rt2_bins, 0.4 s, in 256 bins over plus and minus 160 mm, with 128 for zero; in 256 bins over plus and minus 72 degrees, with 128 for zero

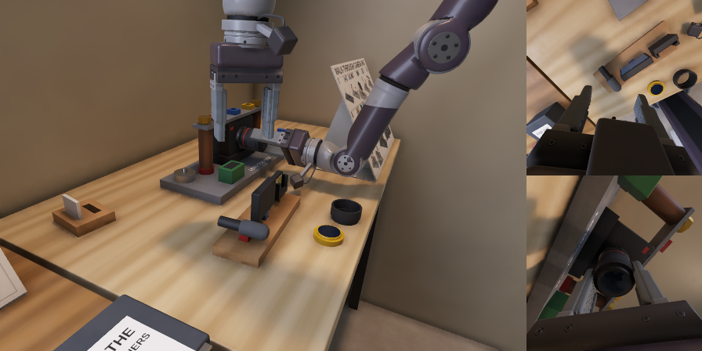R 626 -149 81, 100 -9 1, 5 71 71, 53. L 541 137 192, 1 0 -100, -74 -67 -1, 66. Base. Camera 338 583 331, 32 -86 -40, -93 -37 5

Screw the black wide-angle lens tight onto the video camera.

0 133 128 128 128 128 128 138 128 128 128 128 128 128 76 128 128 128
